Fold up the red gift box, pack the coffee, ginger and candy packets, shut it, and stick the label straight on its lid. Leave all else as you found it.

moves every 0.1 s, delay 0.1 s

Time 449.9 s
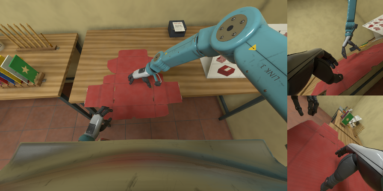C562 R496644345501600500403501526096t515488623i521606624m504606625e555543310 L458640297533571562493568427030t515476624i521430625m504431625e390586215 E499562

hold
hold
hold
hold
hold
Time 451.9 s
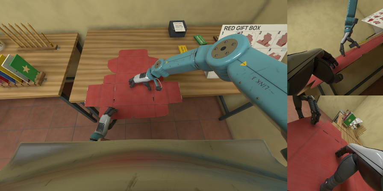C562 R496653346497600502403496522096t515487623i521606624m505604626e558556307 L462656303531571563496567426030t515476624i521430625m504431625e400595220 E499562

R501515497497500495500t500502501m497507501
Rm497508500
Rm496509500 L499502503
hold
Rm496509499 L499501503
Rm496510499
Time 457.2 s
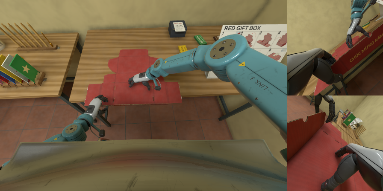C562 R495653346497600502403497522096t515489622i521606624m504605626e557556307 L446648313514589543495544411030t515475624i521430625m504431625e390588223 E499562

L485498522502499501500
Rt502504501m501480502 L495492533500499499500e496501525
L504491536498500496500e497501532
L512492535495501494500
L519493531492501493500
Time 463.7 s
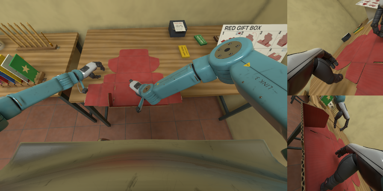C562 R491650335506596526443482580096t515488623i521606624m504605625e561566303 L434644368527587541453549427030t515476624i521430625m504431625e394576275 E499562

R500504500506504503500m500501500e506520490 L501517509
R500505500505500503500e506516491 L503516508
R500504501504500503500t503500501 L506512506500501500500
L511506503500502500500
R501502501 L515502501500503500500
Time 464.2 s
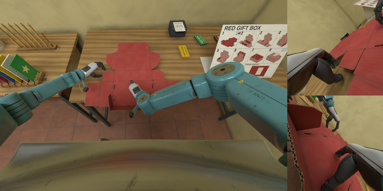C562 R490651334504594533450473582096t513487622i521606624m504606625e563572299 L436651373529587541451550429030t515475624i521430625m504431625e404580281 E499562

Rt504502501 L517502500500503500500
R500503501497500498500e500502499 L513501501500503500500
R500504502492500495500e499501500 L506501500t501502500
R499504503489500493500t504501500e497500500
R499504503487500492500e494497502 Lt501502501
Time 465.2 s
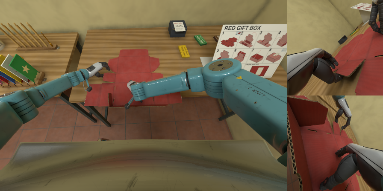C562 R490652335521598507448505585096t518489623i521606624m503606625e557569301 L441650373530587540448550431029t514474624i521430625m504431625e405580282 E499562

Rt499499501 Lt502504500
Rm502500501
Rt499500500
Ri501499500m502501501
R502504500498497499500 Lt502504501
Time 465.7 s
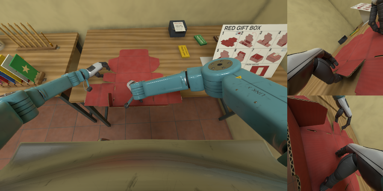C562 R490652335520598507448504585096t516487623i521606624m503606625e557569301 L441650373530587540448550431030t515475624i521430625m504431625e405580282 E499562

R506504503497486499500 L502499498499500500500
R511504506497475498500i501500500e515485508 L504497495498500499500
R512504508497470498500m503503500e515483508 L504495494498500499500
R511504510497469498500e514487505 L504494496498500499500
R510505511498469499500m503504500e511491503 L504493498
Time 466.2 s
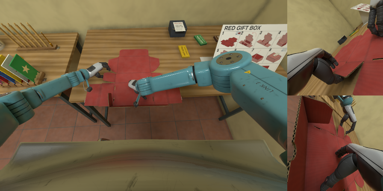C562 R494652338518597513423506563096t515487623i521606624m503604626e565563304 L442649371531587538448549430033t515479625i521430625m504431625e402578281 E499562

R508506511498471500500m503505500e505492503 L505493500499500499500t502499500
R506507508497479501500e497490504 L504494500t502498500
R504508505495487501500i500499500m502506500e490489505 L502496501
R503508502494490501500m502507500e485489505 L501497501t502497500
R502509503494493501500m501508499e486495503 L502497501
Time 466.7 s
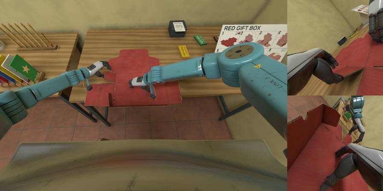C562 R496653344507599515404503528096t515487623i522605624m505603625e565558306 L444646371532587537449549429032t516478625i521430625m504431625e400577281 E499562

R501510503492496501500e494513496 L502496501t501497499
R500511502488498502500m500510499e500530488 L502496501t500498499
R501512500488498503500e499530487 L508492502499500499500
R502512498492499501500m499510500e495520491 L517487502498500499500
R501511497495499498500e493510495 L526485502497500499500t499499500
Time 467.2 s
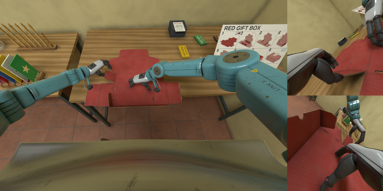C562 R496653345498600503403498524096t515487623i522605624m506605624e566566303 L447643371532587536449548429030t516476624i521430625m504431625e398574281 E499562

L531489503496502500500
Rt500501501m499507501 L535497503497503500500
L535504503498503499500
Rm499506501 L532512502498503499500
L527518502498503500500t501498500
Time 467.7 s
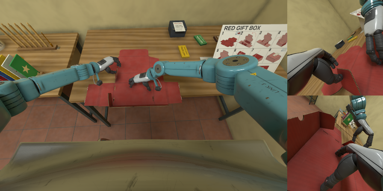C562 R496653345497600501403497524096t515487623i522605624m505608626e566567303 L465641372534589530446545429030t514476624i521430625m504431625e405573288 E499562

Rt501502500m498505500 L522522502498502500500
L517522501498502500500
Rt501502501m498505500 L510516501499501501500
Rm498504500 L503508501
L494497501501499500500t501502501
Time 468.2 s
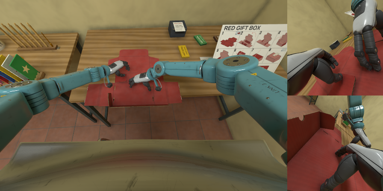C562 R496653345497600502403497524096t515487622i522605624m504608626e566567303 L473648372535590527444543429027t515473624i521430625m504431625e414577290 E499562

Rt501503501 L485485501501498498500
Rm499504500 L475477501502497498500t501503501
Rm499503500 L470478500502496499500t500502500
L467485500501496499500
Rt502503501 L465489500501497500500
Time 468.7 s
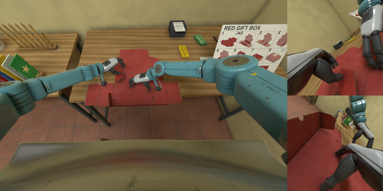C562 R496653345497600501403497524096t515487623i522605624m504608625e566567303 L463640371534588532448546428030t516476625i521430625m504431625e401573286 E499562

R501511497m499502500 L472494501t499500500
L486498501500499500500
Rm499502501
Rt502504501m499501501
hold
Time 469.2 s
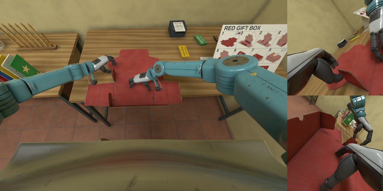C562 R496653345498600501403497524096t515487623i522605624m504608624e566567303 L454637371534588533450546427031t515476625i521430625m504431625e397571284 E499562

hold
hold
Rm499500502
Rt502504501 L499502501
Rt502505501
Rm499499502
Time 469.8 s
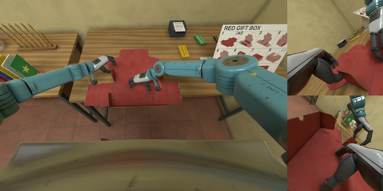C562 R496653345497600501403497524096t515488623i522605624m504608625e566567303 L454637371534588533450546427031t515476625i521430625m504431625e397571284 E499562

Rt501505502
Rt501505501
Rt501505501
hold
hold
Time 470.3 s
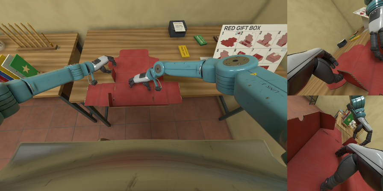C562 R496653345497600501403497524096t516490623i522605624m504608625e566567303 L454637371534588533450546427031t515476625i521430625m504431625e397571284 E499562

Rt501503500m499499501
Rm499498501
hold
Rt501503501
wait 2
Rm500498502
hold
Rt500504501
hold
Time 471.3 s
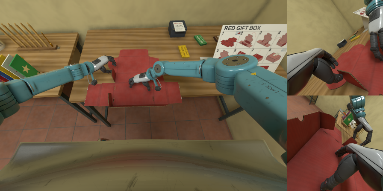C562 R496653345497600501403497524096t516490623i522605624m504607625e566567303 L454637371534588533450546427031t515476625i521430625m504431625e397571284 E499562

Rt500503500
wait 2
Rt500504501
R502510497t499511504i499493502m500495501 L500499500499500500500t500502500i500498500m500497500
R504504499t499516502i499486501m500491500 L499490492496501503500t500508500i500492500m500492500
R506496500t499517501i500484501m500488500 L498481484492502507500t500513500i500487500m500487500
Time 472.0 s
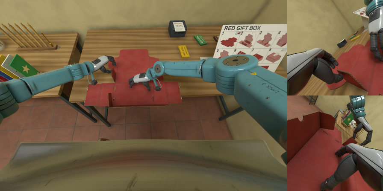C562 R496653345498600501403498524095t515493625i521599625m504607625e566566303 L454636370532589531449544426035t515478625i521428625m504428625e396568284 E499562

R509490501500503498500t500512500i500488500 L499480477490504510500t500517500i500483500m500483500
R511486502501507501500t500508499i500489500m500489500 L501486474490507511500t500519500i500482500m500482500
R514489500501509503500t500509500i500487500m500488500 L504495477492511510500t500519500i500482500m500482500
R515494498502511504500t500512500i500488500m500488500 L506502481495513509500t500517499i500486500m500482500
R512497495501511505500t500511500i500488500m500488500e503469509 L508506483496513508500t500513498i500491500m500487500
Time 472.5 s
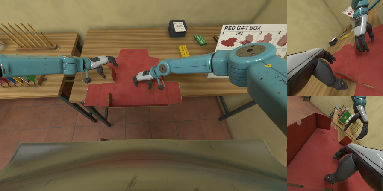C562 R503648344495600503407495537051t515515625i521576625m504584625e574557305 L455631356518597514431523432094t515507624i521399626m504398626e393546291 E499562

R512496495501511505500t500510500i500495500m500488500e486459513 L509507484496513507500i500494499
R515496497502511504500t500508500i500495500m500488500e490467509 L509507486496512506500i500496499
R518497497502511504500t500502500i500497500m500495500e507484502 L508507488497510505500
R519499496502511503500t500503500m500495500e514493499 L508506490498509505500
R517498496502510503500t501508498i500494499m500497499e512494499 L509506490498509505500
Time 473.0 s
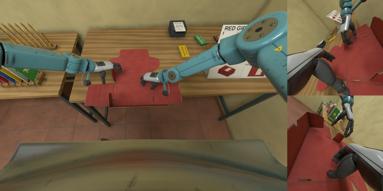C562 R510646343489599508417486554033t515523625i521569625m504572625e574544308 L459635350510599506417512445096t515512623i521395625m504394626e399539297 E499562

R515498496502510503500t500501500i500499500m500499500e513496498 L508507490497509505500
R525498492504515504500t500503499i500497499m500498499e526501494 L511512490497510505500
R542497485506522506500t499497501i500502501m500499501e547508485 L518517491498512505500
R554497478508528507500m500498500e564520472 L523521490498514505500
R556497476509530508500e569532458 L524523490498515505500
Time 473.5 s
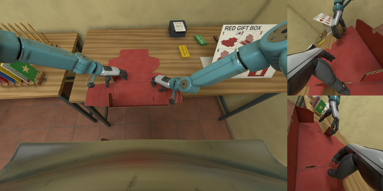C562 R526644337485597521439474575030t515525624i521568626m504570625e592547302 L466641345503600502408503461096t515512623i521395625m504394626e410540303 E499562

R545500472508527506500i500501500e556539454 L518523492498511504500
R527503467508524504500e535541459 L511522496499506502500
R512505464507520503500e517541465 L506520499
R505505466506516502500e508538469 L503518501
R503505472504513502500e503531475 L503516501
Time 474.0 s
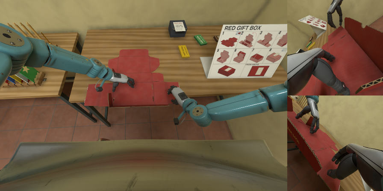C562 R540645321490592538476461589030t515524625i521569626m504569625e609566282 L471652343499600500404499472096t515512623i521395625m504394626e419548305 E499562

R503505477503510501500 L503514500
R501504485502506501500 L502514499
Lm499496501
L499513498m499494501
R500501502500500500500 Lm499493501
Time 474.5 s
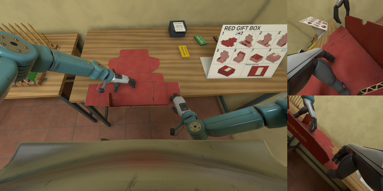C562 R541647315493591542485458589030t515524625i521569626m504569625e609573278 L473653344502600502404503472096t515514622i521395625m505398624e419551305 E499562

Lt500498501m498492502
Lm498491502
R498501502 Lt501498501m498490502
R490505501500500503500 Lt501498501m498489501
R482509500501500505500 Lm497488500
R478511499501500506500 Lm497487500
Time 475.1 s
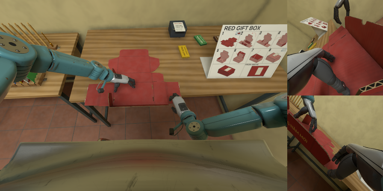C562 R538648315491590542486457589030t515524625i521569626m504569625e606576278 L472653344503600502404504472096t515513623i521395625m505398626e418552305 E499562

R480508502501500506500 Lm497486499
R490499514501500504500 Lt500498501
R498489528501499502500e500489511 Lm496486499
R498486535500496504500e504482513 L501513498m497489499
R492489535498493508500e504482512
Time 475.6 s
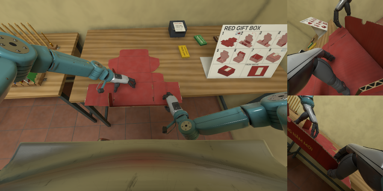C562 R531646323482588543488454588031t515523625i521569626m504569625e603575282 L473653344502600502404503472096t515514623i521395625m503386624e419551305 E499562

R485492533496490510500e502483512 Lm499498500
R478494529494487511500t501502499 Lm499500500
R471495522493483512500 Lt500496501m499502501
R466497514493481512500t501503499 Li500498499m500503501
R464499504493480511500 Lm500505502
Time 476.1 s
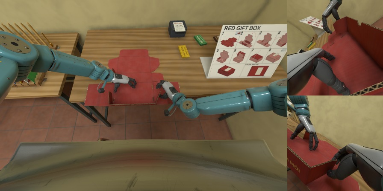C562 R518643335456586527474459588031t515523624i521569626m504569625e602569288 L473654344502600502404502472096t515514622i521396625m503386624e419551305 E499562

R464502497494480509500 Lm500506502
R466505487494480505500t501502500 Lt500494502i500496499m500508503
R470508481495482502500 Lm501509503
R477508478496486499500 Lt500493502m501510503
R485508480497491498500t501500501 Li500498499m501511503
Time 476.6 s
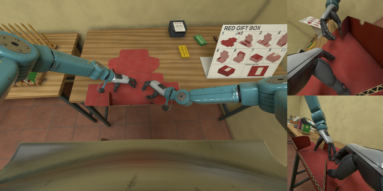C562 R502645328444583504451464580029t515526624i521569626m504569625e595573290 L473654344502600502404502471096t515515622i521393624m503387624e419552305 E499562

R493504488 Lt500492502i500501500m501513503
R496501498t501499501 Lm501514504
R489496508502501503500 Lt500490503i500501501m501515504
R482492517504502505500t501499500 Lt500489503m501516503
R489489525507502502500t501499500 Lt500488503m501517503
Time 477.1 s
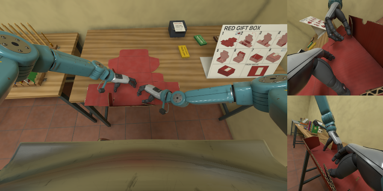C562 R496645326443582501448463577029t515526625i521569626m504569625e592574290 L473654344502600502404502471096t515514622i521394624m504388624e419552305 E499562

R503487532509502498500t500499500 Lt500488503m501518503
R520487533509504495500 Lt501487503m501519503
R532488532509507494500 Lt501486503m501520503
R537489531509508494500 Lm501521503
R534491528509507494500 Lt501485504m501522504
